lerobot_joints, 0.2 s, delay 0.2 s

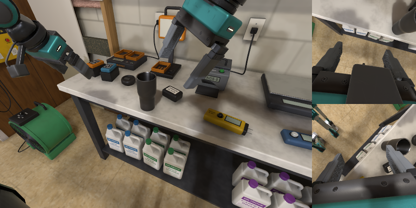R joints 118 7 -95 81 -49 73 -76, 398 115 1083, -10 41 -90, 55 78 29, 94. L joints 52 109 -40 124 93 -66 29, 379 440 1014, 52 4 -85, 9 -100 0, 94. Torso joints 130. Camera 117 36 1215, 70 33 -64, 42 -91 0
{"right_j1.pos": 118.5, "right_j2.pos": 7.5, "right_j3.pos": -94.5, "right_j4.pos": 80.6, "right_j5.pos": -48.7, "right_j6.pos": 72.6, "right_j7.pos": -76.2, "right_grip.pos": 100, "left_j1.pos": 52.4, "left_j2.pos": 109.0, "left_j3.pos": -40.5, "left_j4.pos": 124.0, "left_j5.pos": 92.8, "left_j6.pos": -66.4, "left_j7.pos": 28.5, "left_grip.pos": 100, "t1.pos": 130.1}

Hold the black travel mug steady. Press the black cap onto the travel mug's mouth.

{"right_j1.pos": 113.6, "right_j2.pos": 8.0, "right_j3.pos": -96.2, "right_j4.pos": 81.0, "right_j5.pos": -50.0, "right_j6.pos": 58.7, "right_j7.pos": -65.6, "right_grip.pos": 100, "left_j1.pos": 46.7, "left_j2.pos": 88.3, "left_j3.pos": -35.8, "left_j4.pos": 109.7, "left_j5.pos": 77.0, "left_j6.pos": -72.6, "left_j7.pos": 30.8, "left_grip.pos": 100, "t1.pos": 130.1}
